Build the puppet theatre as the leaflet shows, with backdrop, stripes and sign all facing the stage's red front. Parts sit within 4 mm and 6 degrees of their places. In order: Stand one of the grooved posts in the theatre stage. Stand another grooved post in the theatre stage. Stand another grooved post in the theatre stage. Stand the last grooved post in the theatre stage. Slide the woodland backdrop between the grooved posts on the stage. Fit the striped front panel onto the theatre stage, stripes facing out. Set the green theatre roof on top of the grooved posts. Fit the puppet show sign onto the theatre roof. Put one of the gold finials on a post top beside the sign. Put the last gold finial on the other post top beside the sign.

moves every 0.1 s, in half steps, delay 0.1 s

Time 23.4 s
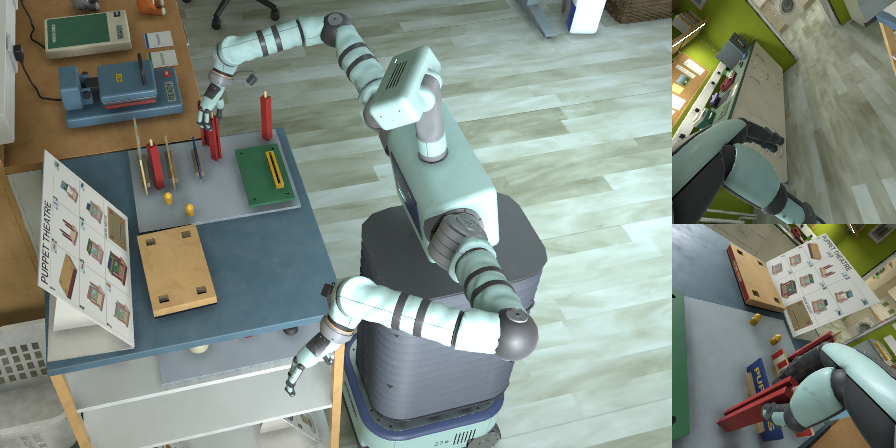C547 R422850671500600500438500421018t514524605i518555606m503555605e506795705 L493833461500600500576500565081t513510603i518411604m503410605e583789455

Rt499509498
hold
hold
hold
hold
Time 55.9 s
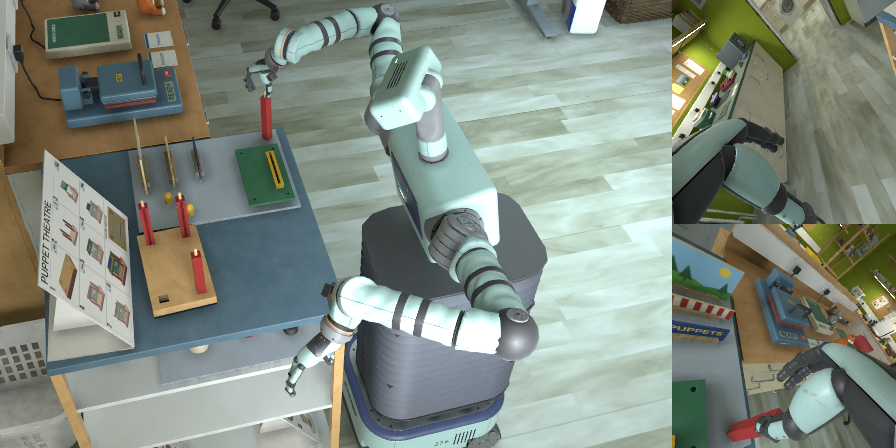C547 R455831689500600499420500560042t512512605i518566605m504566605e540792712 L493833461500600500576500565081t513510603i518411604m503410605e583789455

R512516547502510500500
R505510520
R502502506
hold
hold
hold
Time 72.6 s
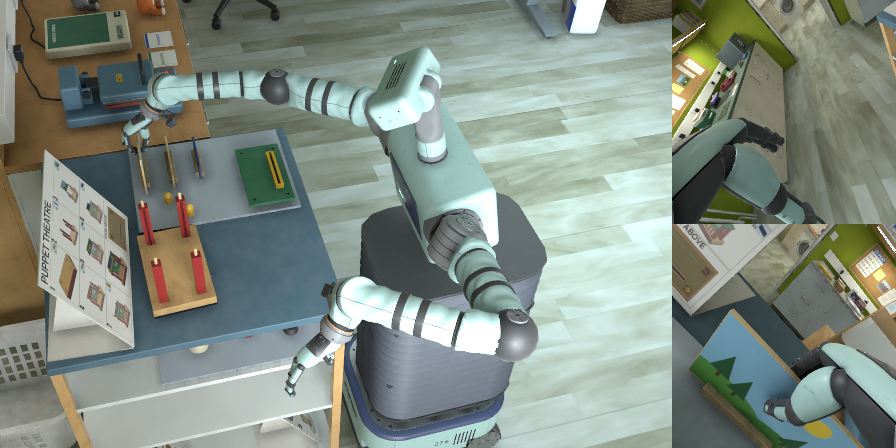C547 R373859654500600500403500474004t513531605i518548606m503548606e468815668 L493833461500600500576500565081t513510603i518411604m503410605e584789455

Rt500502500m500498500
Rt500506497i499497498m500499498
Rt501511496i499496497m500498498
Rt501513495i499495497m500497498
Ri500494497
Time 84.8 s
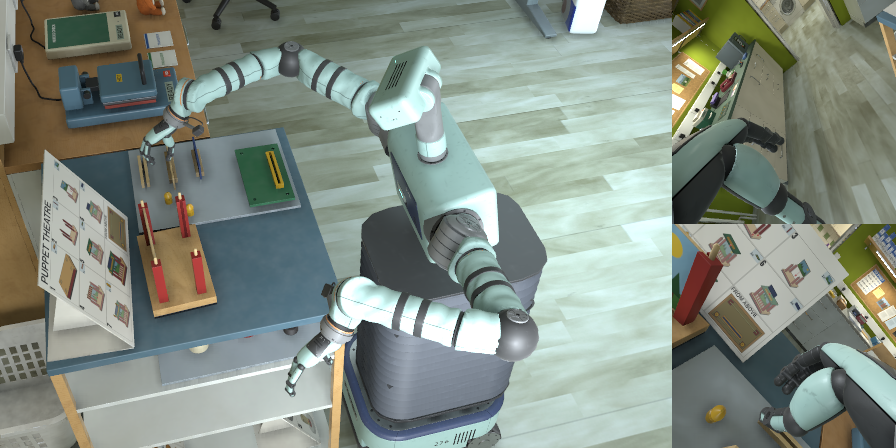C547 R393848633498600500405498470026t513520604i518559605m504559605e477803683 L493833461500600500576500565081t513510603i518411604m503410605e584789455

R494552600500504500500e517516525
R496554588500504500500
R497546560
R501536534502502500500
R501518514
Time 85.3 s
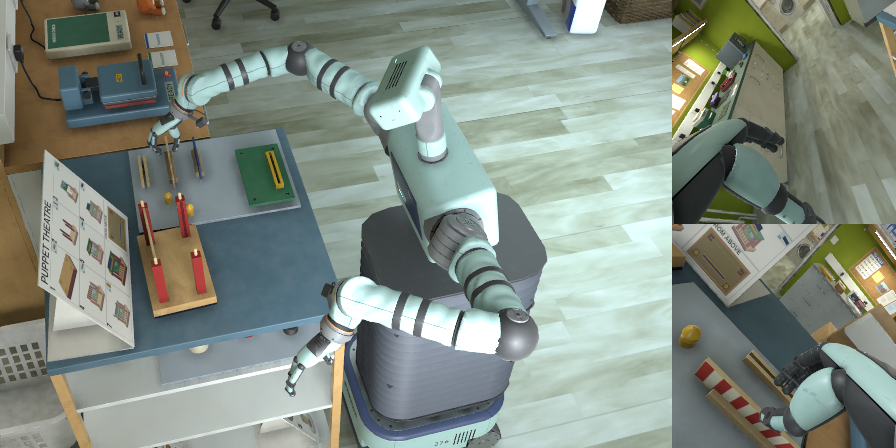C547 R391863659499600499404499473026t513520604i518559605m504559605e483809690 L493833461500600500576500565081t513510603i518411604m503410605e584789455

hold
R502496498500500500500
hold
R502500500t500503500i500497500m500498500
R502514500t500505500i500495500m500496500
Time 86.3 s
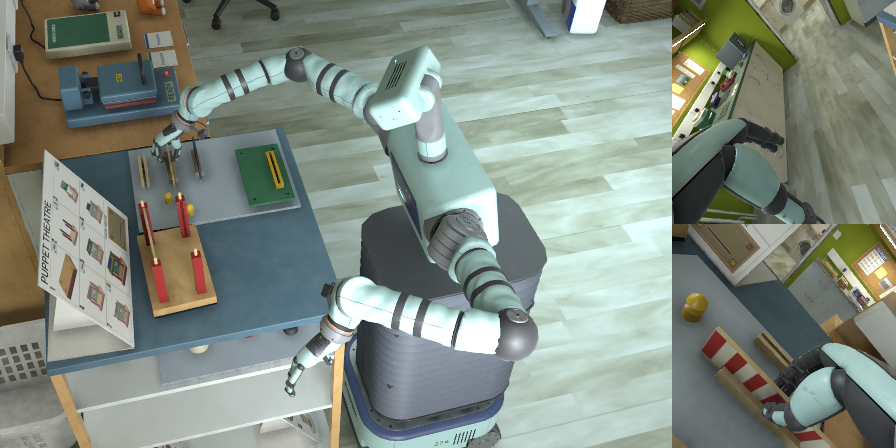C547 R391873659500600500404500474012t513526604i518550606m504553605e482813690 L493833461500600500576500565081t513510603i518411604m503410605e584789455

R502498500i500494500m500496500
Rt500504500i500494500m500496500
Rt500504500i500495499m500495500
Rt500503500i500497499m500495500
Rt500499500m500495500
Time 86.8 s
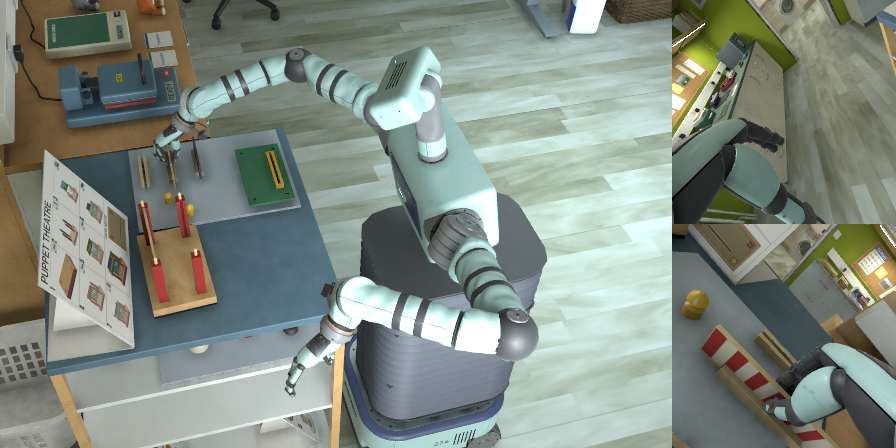C547 R391873659500600500404500474003t513530605i518545606m504546605e482813690 L493833461500600500576500565081t513510603i518411604m503410605e584789455

Rt500502499m500499500
Rt501507498i499495498m500500499
Rt501512497i499493498m500500499
R504496498t501513496i499491497m500498499
Rt501511496
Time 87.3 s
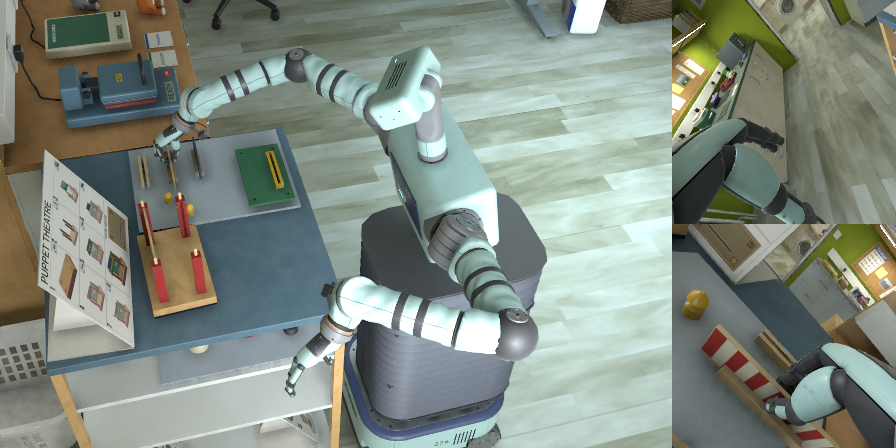C547 R391873659500600500404500474001t513532604i518544606m504546605e482813690 L493833461500600500576500565081t513510603i518411604m503410605e584789455

R502496498i499490496m500496498
hold
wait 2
Rt502512496i500495498m500498499
hold
Ri500494498
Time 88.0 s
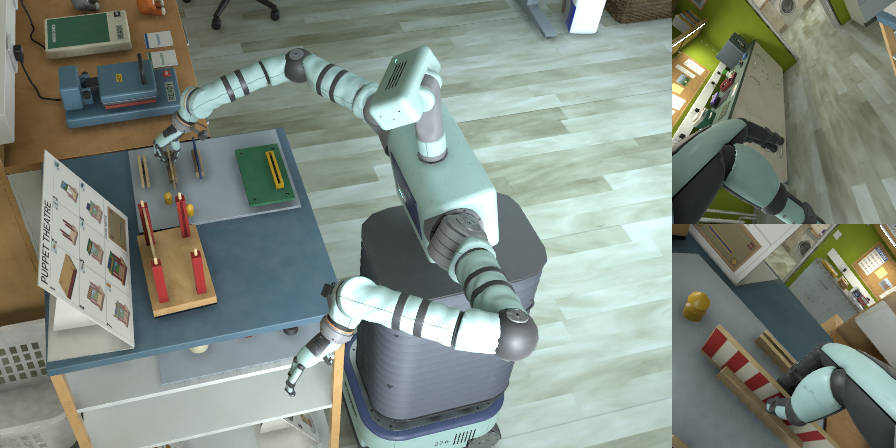C547 R391873659500600500404500474001t512531604i517544606m504545605e482813690 L493833461500600500576500565081t513510603i518411604m503410605e584789455

Rt502510497
hold
hold
hold
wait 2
R502468500
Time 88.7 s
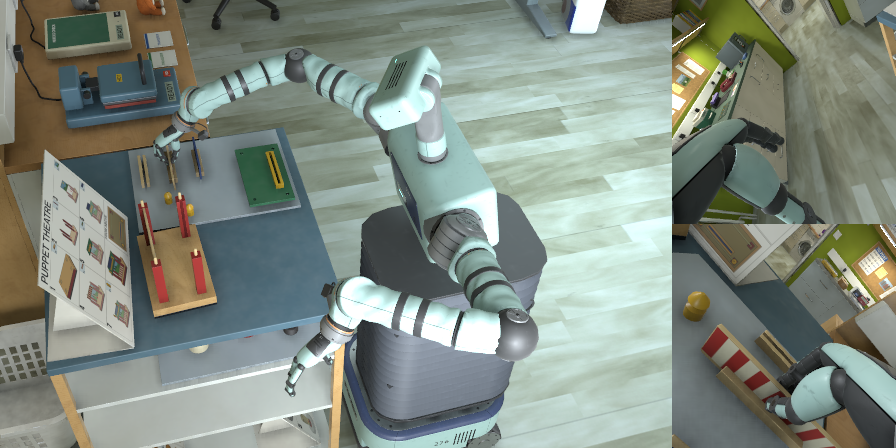C547 R391873659500600500404500474001t513532604i518545606m503545605e482813690 L493833461500600500576500565081t513510603i518411604m503410605e584789455

R502436498
R506404490
R511386478
R516382459
R521388439500500502500e497454488
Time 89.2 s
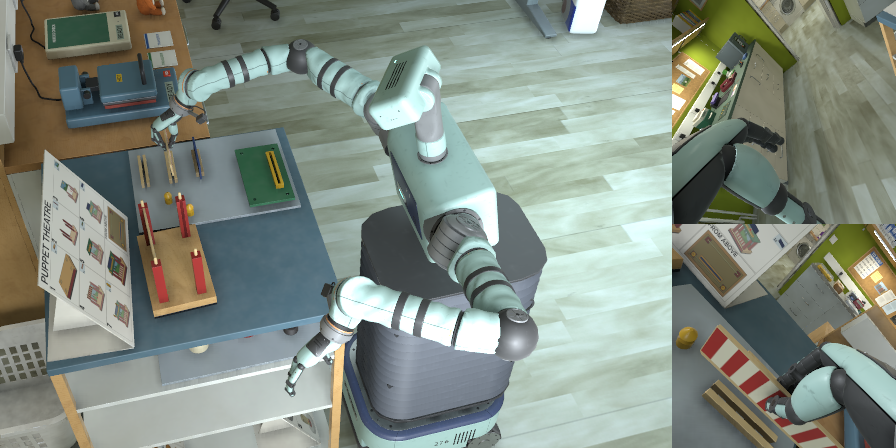C547 R392855657499600500404499474001t513532604i518545606m503545605e483806691 L493833461500600500576500565081t513510603i518411604m503410605e584789455

R527402421498498502500
R532418405498498502500
R535438393498498502500
R537452387498496504500
R539464384
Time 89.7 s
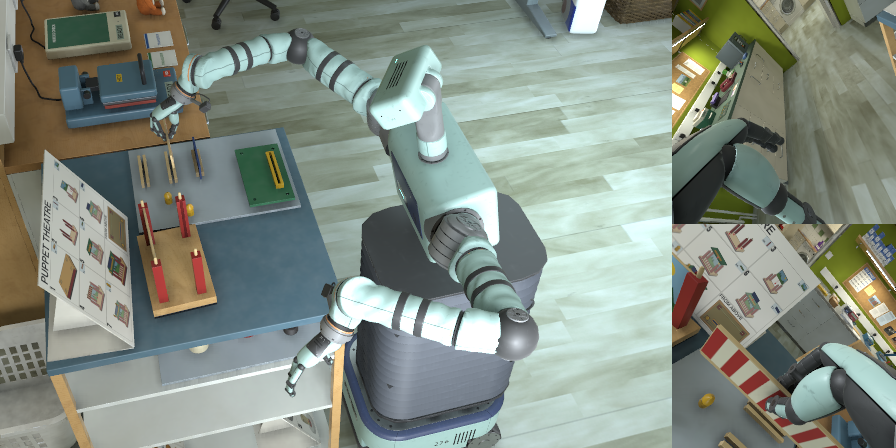C547 R400830631497600499404497472001t513532604i518545606m503545605e480795684 L493833461500600500576500565081t513510603i518411604m503410605e583788455

R541472380498498504500
R543478378498498504500
R543482380498496502500e467486435
R541486380498496502500e469486429
R541492380498498504500e469488419
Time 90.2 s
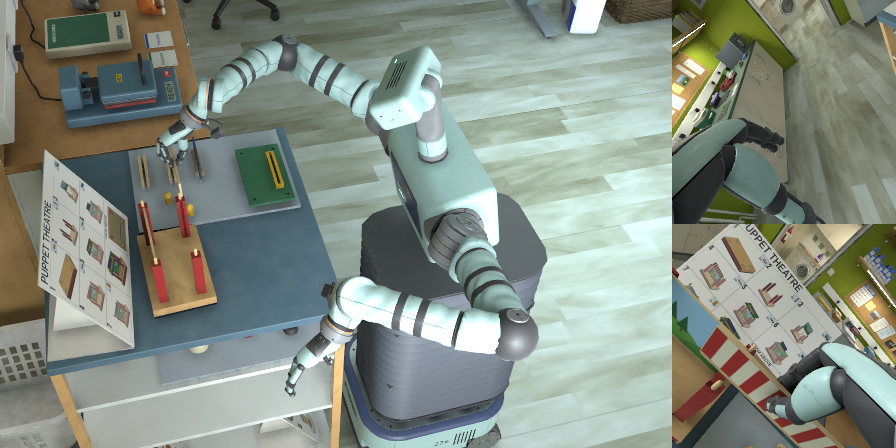C547 R409824601494600498405494470001t513532604i518545606m503545605e473792672 L493833461500600500576500565081t513510603i518411604m503410605e583789455

R539498384498498504500e474492417
R537504393498496504500
R527516427
R516522463
R509516488
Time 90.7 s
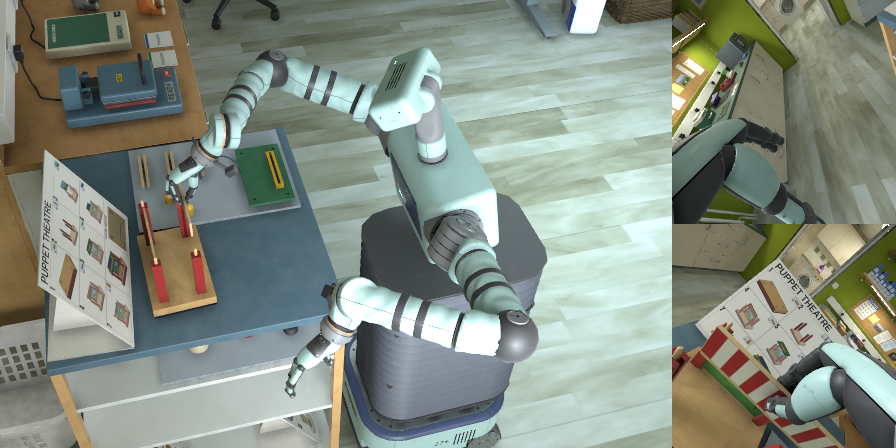C547 R419826570491600497406491468001t513532604i518545606m503545605e466791651 L493833461500600500576500565081t513510603i518411604m503410605e584789455

R504504500
hold
hold
hold
hold
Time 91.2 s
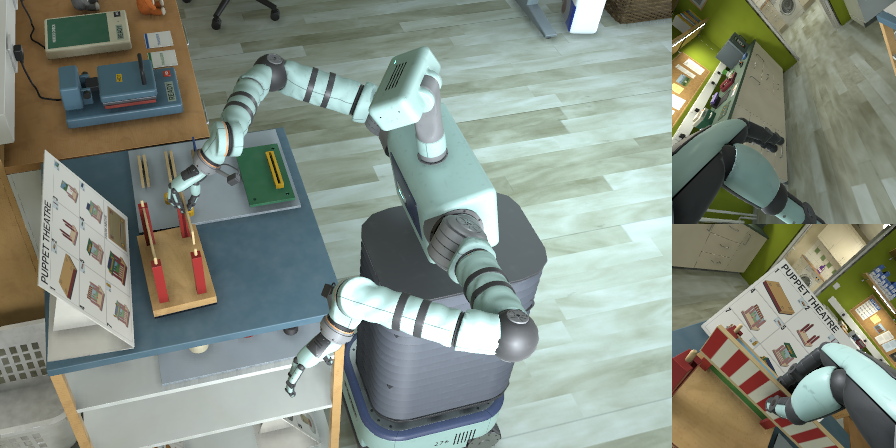C547 R419828569491600497406491468001t513532604i518545606m503545605e466791651 L493833461500600500576500565081t513510603i518411604m503410605e584789455

R500496504
R500496506
hold
hold
hold
R502508504498500500500
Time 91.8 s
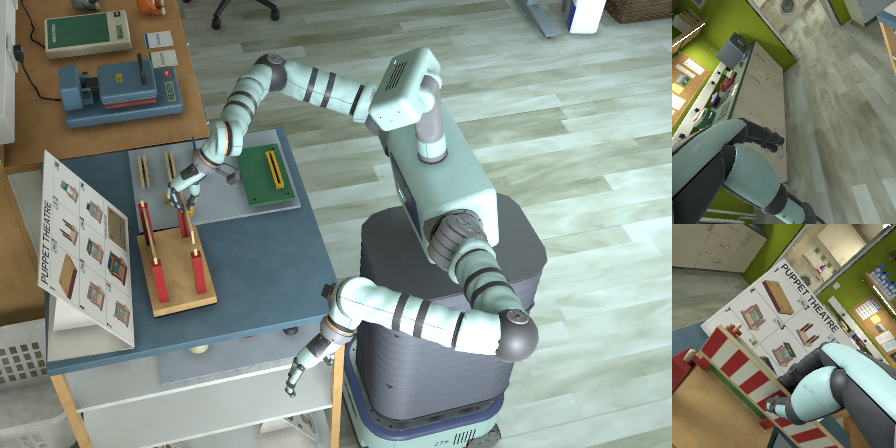C547 R419828569491600497406491468001t513532604i518545606m503545605e466791651 L493833461500600500576500565081t513510603i518411604m503410605e584789455

R502520504496498498500
R502524504496498498500
R500524504
R502514504
R502502502
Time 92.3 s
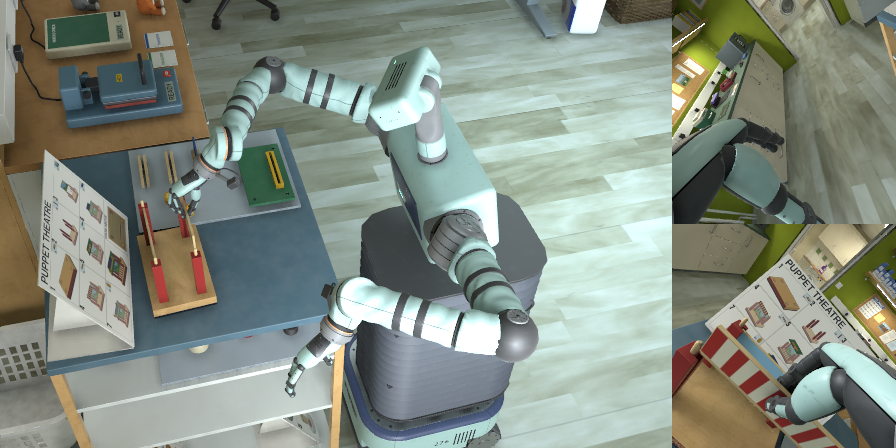C547 R419834570492600495406491467001t513532604i518545606m503545605e465795652 L493833461500600500576500565081t513510603i518411604m503410605e584789455

hold
hold
R502498502
R502500502
R502502502
R502506502
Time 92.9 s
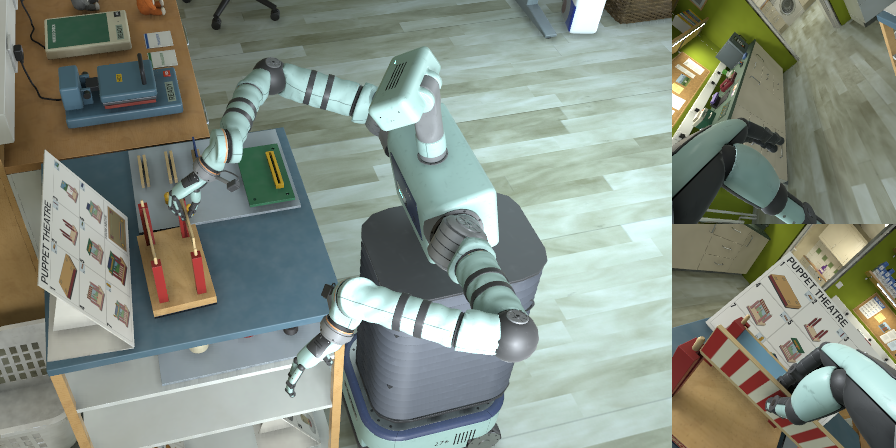C547 R419835570492600495406491467001t513532604i518545606m503545605e465795652 L493833461500600500576500565081t513510603i518411604m503410605e584789455

R502508502
R502506502
R502502502
hold
hold
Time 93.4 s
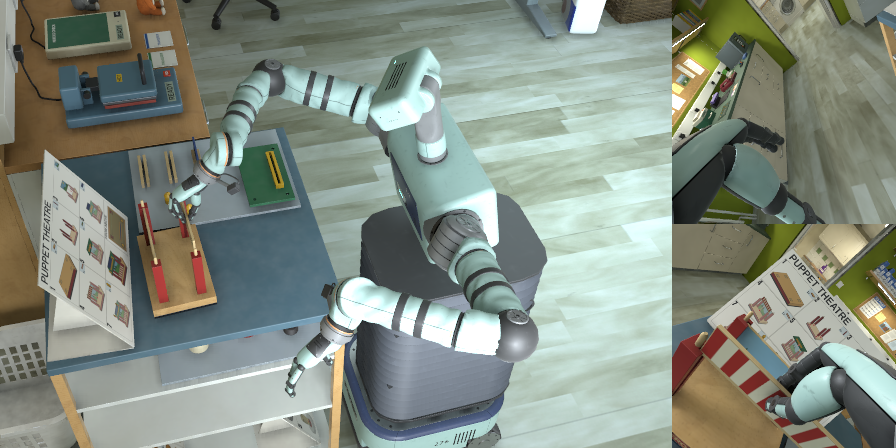C547 R419837569492600495406491467001t513532604i518545606m503545605e465796652 L493833461500600500576500565081t513510603i518411604m503410605e584789455

R504520502
R504544502
R502560502
R500566504
R502568504
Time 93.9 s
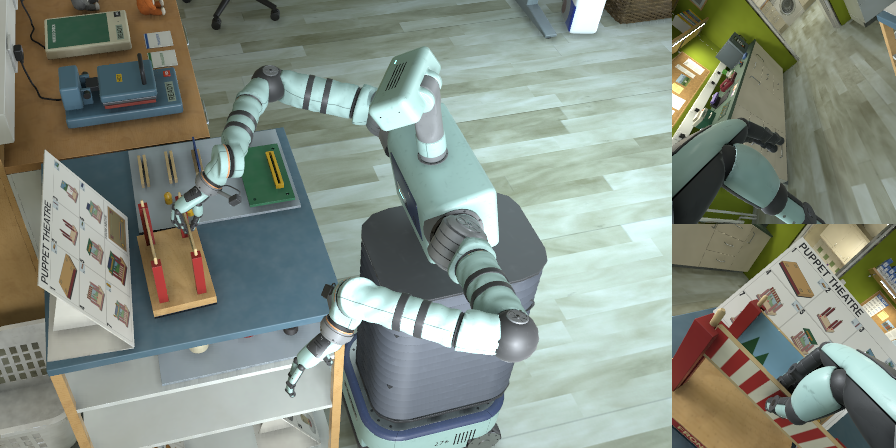C547 R419850570492600495406491467001t513532604i518545606m503545605e464803653 L493833461500600500576500565081t513510603i518411604m503410605e584789455

R502568502
R502564502
R502554502e498528494
R502538502
R502524502
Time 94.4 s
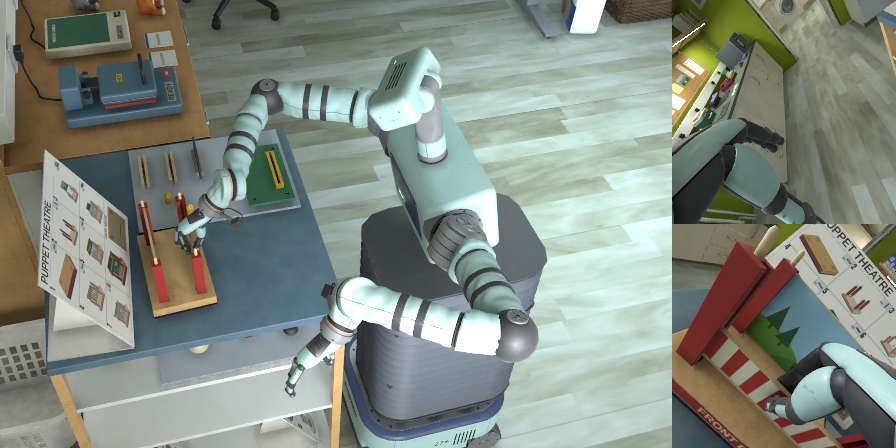C547 R419866570492600495406491467001t513532604i518545606m503545605e463811652 L493833461500600500576500565081t513510603i518411604m503410605e584789455

R502510502
hold
hold
Rt501505499i500496499m500499500
Rt500499500i500499500m500499500
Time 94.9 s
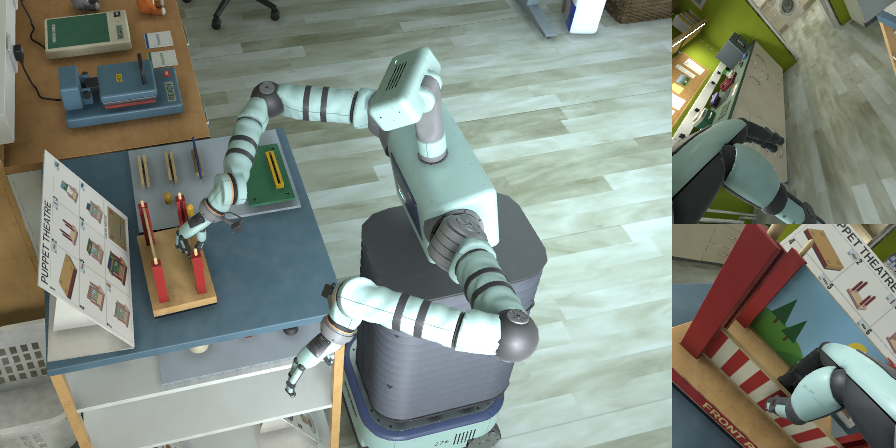C547 R419867570492600495406491467001t513532604i518545606m503546605e463812652 L493833461500600500576500565081t513510603i518411604m503410605e584789455

Ri500501500m500501500
Rt500498500i500502500m500502500
Rt500498500i500505501m500503500
Rt500498500i500505500m500504500
Rt500492500i500514499m500508500
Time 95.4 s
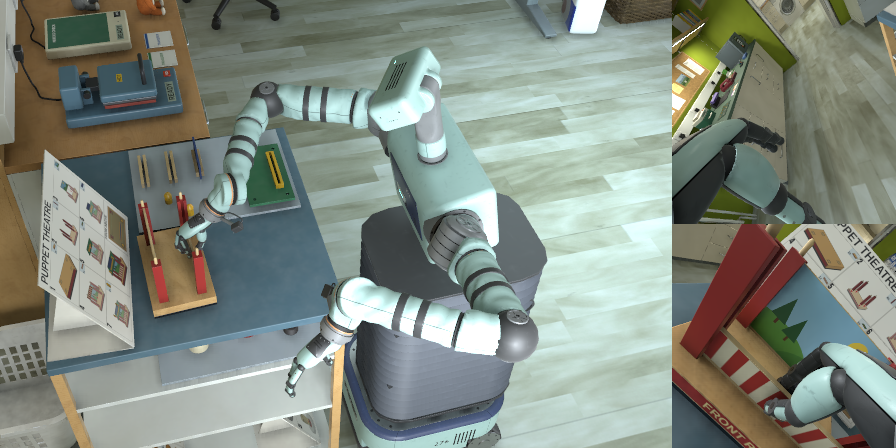C547 R419868570492600495406491467006t513529605i518546607m503548605e463813652 L493833461500600500576500565081t513510603i518411604m503410605e584789455

Rt500493500i500513499
Rt500496500i500510499m500506500
Rt500499500i500502499
hold
hold
hold
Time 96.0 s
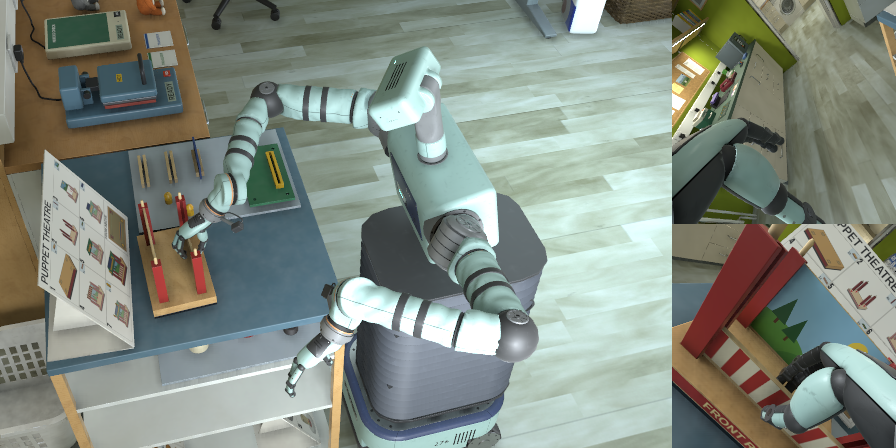C547 R419868570492600495406491467021t513523605i518556605m503556605e463813652 L493833461500600500576500565081t513510603i518411604m503410605e584789455

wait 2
R498498506 B499502500
R494498510 B497504500
R492496510 B496506500
R489494512 B495508500
R485496515 B494509500
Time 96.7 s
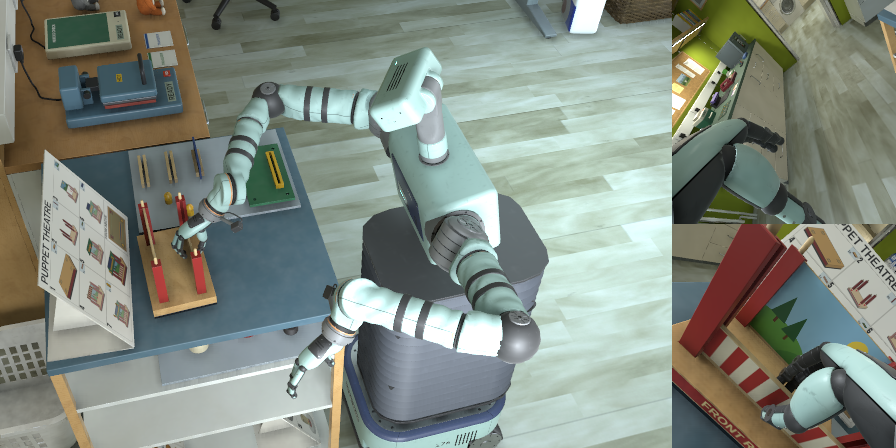C547 R418868570492600494406491467021t513523605i518556605m503556605e466813651 L495833460500600500576500565081t513510603i518411604m503410605e586789453

R481498517 B492510500
R479496519 B492512500
R481496521 B492512500
R479496519 B491512500
R477498521 B491512500
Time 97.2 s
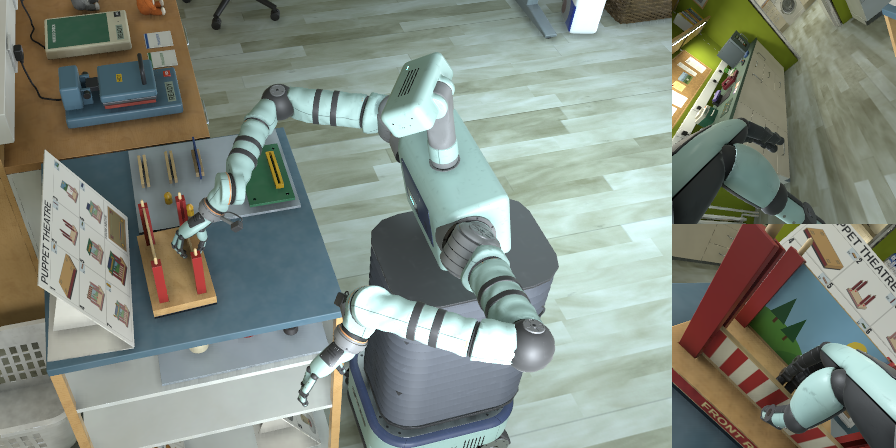C547 R419868570492600495406491467021t513523605i518556605m503556605e472813649 L501833455500600500576500565081t513510603i518411604m503410605e592789448

R479496521 B492512500
R481496519 B492512500
R483498517 B493510500
R487498515 B494509500
R487498513 B495507500
